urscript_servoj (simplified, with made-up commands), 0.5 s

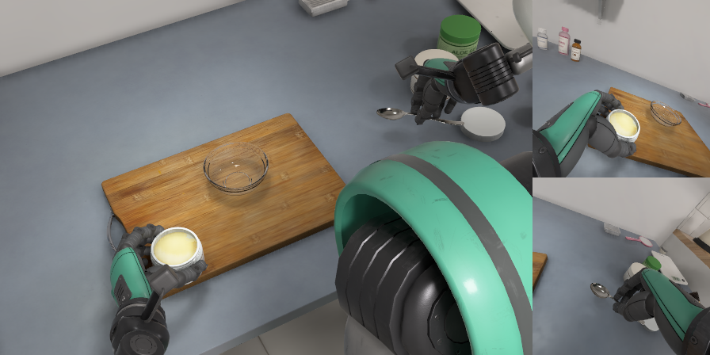R joints 90 47 -109 125 27 -83 123, 469 -128 826, 17 12 -98, 87 -49 9, 2, tips 15 38 125, 21 55 126, 4 54 125, -13 51 122, -28 52 110. L joints -23 14 30 116 85 -45 -1, 412 317 813, 43 -75 -50, -89 -43 -12, 65, tips 15 -6 125, 21 -85 125, 4 -86 126, -12 -83 122, -27 -82 109. Torso joints 233. Camera -143 425 1570, 61 -27 -75, -45 -89 -3
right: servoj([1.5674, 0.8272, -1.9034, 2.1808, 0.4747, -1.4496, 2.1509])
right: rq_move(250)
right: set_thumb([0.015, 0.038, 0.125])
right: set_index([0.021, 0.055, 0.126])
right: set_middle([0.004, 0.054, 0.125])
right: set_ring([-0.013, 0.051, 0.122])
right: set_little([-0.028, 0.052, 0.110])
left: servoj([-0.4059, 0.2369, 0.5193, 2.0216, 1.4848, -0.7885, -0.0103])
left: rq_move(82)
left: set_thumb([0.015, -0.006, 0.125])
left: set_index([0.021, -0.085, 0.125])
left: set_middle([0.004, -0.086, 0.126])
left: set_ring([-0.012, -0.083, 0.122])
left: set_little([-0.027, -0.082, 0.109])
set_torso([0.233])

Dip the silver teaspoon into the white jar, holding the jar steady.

right: servoj([1.6392, 0.7203, -1.9161, 2.1960, 0.4877, -1.5008, 2.0627])
right: rq_move(255)
right: set_thumb([0.014, 0.047, 0.121])
right: set_index([0.021, 0.049, 0.124])
right: set_middle([0.004, 0.053, 0.124])
right: set_ring([-0.013, 0.050, 0.122])
left: servoj([-0.4059, 0.2365, 0.5191, 2.0197, 1.4861, -0.7885, -0.0125])
left: rq_move(121)
left: set_thumb([0.015, -0.015, 0.125])
left: set_index([0.021, -0.080, 0.125])
left: set_middle([0.004, -0.085, 0.125])
left: set_ring([-0.012, -0.081, 0.122])
